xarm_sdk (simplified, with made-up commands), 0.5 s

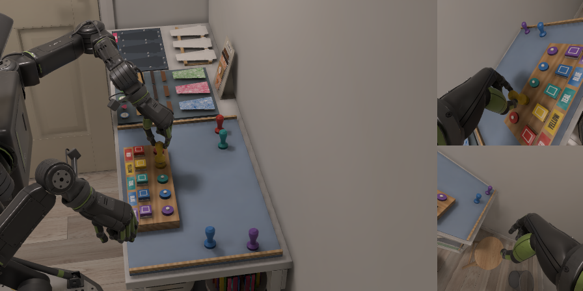R 325 -382 1029, 0 0 -100, 99 -13 0, 27, tips 15 18 124, 15 76 126, 6 43 74, -10 40 66, -22 39 59. L 457 70 924, 0 -1 -100, -86 51 -1, 10, tips 15 -29 124, 15 -64 125, 6 -45 62, -10 -42 56, -22 -42 51. Base. Camera 368 -1354 2046, 14 77 -62, 98 -17 1
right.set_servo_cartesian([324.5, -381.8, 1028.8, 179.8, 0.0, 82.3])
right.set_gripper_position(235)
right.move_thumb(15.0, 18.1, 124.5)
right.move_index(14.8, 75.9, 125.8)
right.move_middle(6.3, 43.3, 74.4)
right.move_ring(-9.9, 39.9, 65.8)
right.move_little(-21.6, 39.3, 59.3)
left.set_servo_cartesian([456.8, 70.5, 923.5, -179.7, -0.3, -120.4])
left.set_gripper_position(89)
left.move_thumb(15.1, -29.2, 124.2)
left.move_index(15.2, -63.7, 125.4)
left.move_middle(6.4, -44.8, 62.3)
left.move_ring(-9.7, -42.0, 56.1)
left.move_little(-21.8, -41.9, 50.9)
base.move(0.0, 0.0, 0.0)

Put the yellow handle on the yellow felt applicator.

right.set_servo_cartesian([324.5, -381.8, 1028.9, 179.7, 0.1, 82.3])
right.set_gripper_position(234)
right.move_thumb(15.1, 18.1, 124.5)
right.move_index(15.6, 76.1, 125.8)
right.move_middle(6.3, 43.2, 73.8)
right.move_ring(-9.9, 39.9, 65.9)
right.move_little(-21.5, 39.6, 59.0)
left.set_servo_cartesian([457.5, 70.9, 914.9, -179.3, -0.8, -120.5])
left.set_gripper_position(0)
left.move_thumb(16.1, -42.8, 120.4)
left.move_index(17.3, -50.5, 121.4)
left.move_middle(6.4, -44.8, 62.2)
left.move_ring(-10.1, -41.5, 56.6)
left.move_little(-21.4, -41.5, 51.0)
base.move(-0.1, 0.0, 0.0)
